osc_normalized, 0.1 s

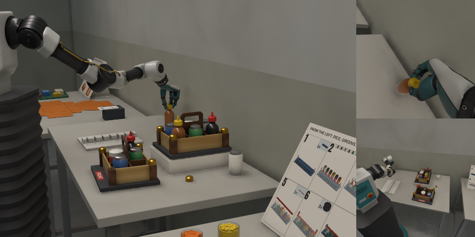R 528 -622 959, 2 0 -100, 82 -57 2, 23, tips 15 25 124, 24 62 125, 6 64 125, -9 40 60, -20 37 58. Base. Camera -1770 -945 1431, 97 12 -23, 12 -99 -2

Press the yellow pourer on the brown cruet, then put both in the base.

[0.002, -0.002, 0.032, 0.000, 0.000, 0.000, 0.83, 0.000, 0.000, 0.000, 0.000, 0.000, 0.000, 0.000, 0.000, 0.000, 0.000, 0.000, 0.000, 0.000, 0.000, 0.000, 0.000, 0.000, 0.000]
